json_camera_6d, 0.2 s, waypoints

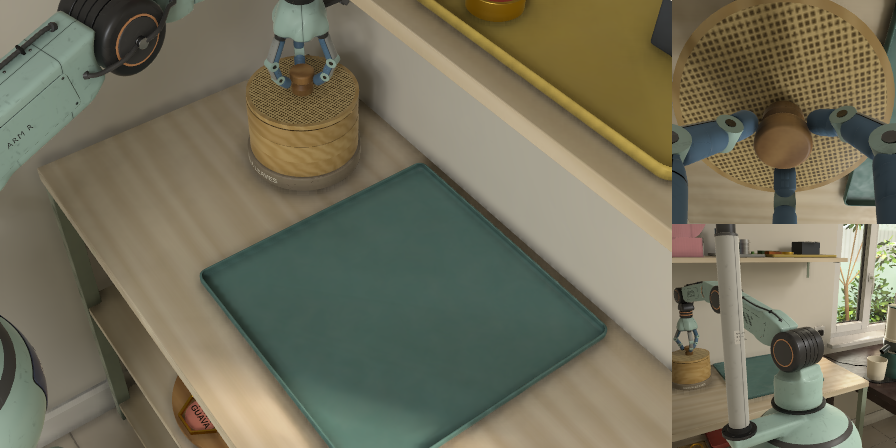R -57 -248 1527, -1 69 72, 11 72 -68, 43, tips 0 -30 145, 25 13 145, -26 16 145. Base. Camera 1122, 0 -68 -73
{"arm": {"position": [-0.057, -0.248, 1.527], "rotation": [0.993, -0.077, 0.085, 0.114, 0.720, -0.685], "gripper": 0.043, "thumb": [0.000, -0.030, 0.145], "index": [0.025, 0.013, 0.145], "middle": [-0.026, 0.016, 0.145]}, "base": [0.000, 0.000, 0.000]}

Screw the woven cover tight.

{"arm": {"position": [-0.056, -0.248, 1.527], "rotation": [0.838, -0.393, 0.378, 0.546, 0.612, -0.572], "gripper": 0.043, "thumb": [0.000, -0.031, 0.145], "index": [0.026, 0.014, 0.145], "middle": [-0.026, 0.015, 0.145]}, "base": [0.000, 0.000, 0.000]}
